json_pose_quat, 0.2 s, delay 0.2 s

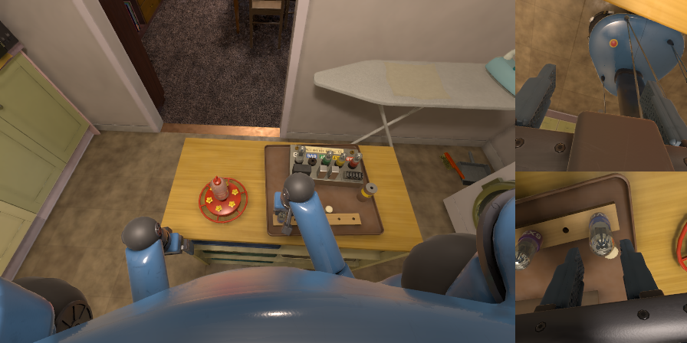R 342 -123 128, 9 3 -100, 13 99 5, 41. L 248 241 117, 0 0 -100, 0 -100 0, 94. Base. Camera 97 -7 836, 50 -5 -86, -10 -100 0
{"right": {"position": [0.342, -0.123, 0.128], "rotation": [0.046, 0.068, 0.996, 0.020], "gripper": 0.041}, "left": {"position": [0.248, 0.241, 0.117], "rotation": [0.000, -1.000, 0.000, 0.001], "gripper": 0.094}, "base": [0.000, 0.000, 0.000]}

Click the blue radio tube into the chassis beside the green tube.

{"right": {"position": [0.347, -0.121, 0.080], "rotation": [-0.002, -0.087, 0.996, -0.001]}}
